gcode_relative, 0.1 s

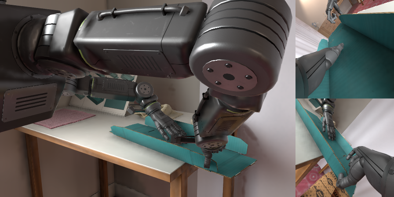R 400 -364 772, 33 9 -94, 91 24 34, 29, tips 13 11 91, 13 68 91, 5 37 62, -8 34 55, -18 33 50. L 543 -146 727, 8 -6 -100, 21 98 -4, 25, tips 46 -87 62, 22 -121 81, 3 -129 86, -15 -121 82, -33 -103 72. Base. Camera -263 -597 1082, 82 53 -20, 54 -84 -1

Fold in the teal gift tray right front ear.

T1 G91 G1 X6.0 Y1.3 Z0.5 A0.0 B0.0 C2.6 S29.3
T2 G91 G1 X0.0 Y0.0 Z0.0 A0.0 B0.0 C0.0 S9.7
